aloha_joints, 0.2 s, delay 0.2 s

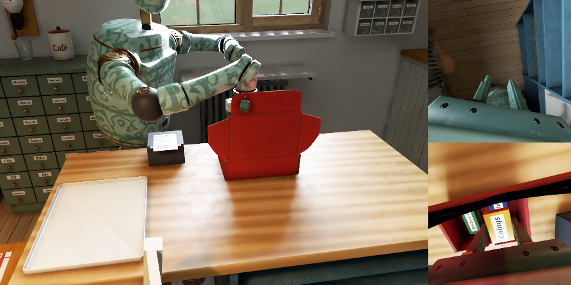R joints 95 48 -70 90 131 -130 153, 565 -300 115, 1 0 -100, -91 -40 -1, 49. L joints 90 54 -80 128 108 -111 111, 456 213 47, 20 2 -98, 4 -100 -1, 36. Torso joints 223. Base. Camera 750 -1261 593, -25 85 -45, 96 28 -2
[1.564, 0.942, -1.404, 2.240, 1.882, -1.943, 1.943, 0.33, 1.660, 0.846, -1.223, 1.572, 2.288, -2.272, 2.672, 0.44, 0.223, 0.000, 0.000, 0.000]

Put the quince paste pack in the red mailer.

[1.567, 0.941, -1.404, 2.240, 1.885, -1.945, 1.945, 0.33, 1.591, 0.848, -1.196, 1.588, 2.218, -2.228, 2.645, 0.42, 0.223, 0.000, 0.000, 0.000]
